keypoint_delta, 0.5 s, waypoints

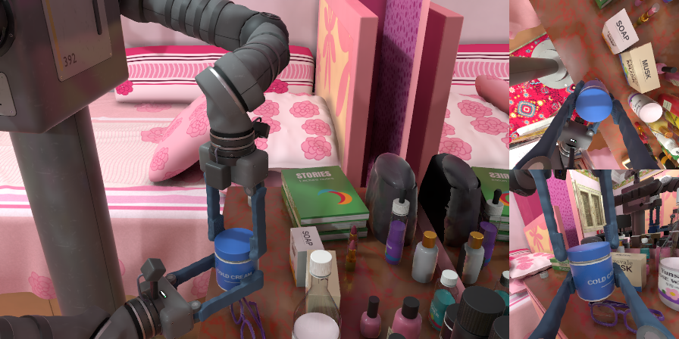R -33 499 596, 79 0 61, 61 0 -79, 68. L -36 436 594, 0 100 0, 80 0 -60, 70. Camera 598, -1 46 89, 100 1 0

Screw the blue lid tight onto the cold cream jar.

R500499500505499493494498508 L500502500463500482537500518
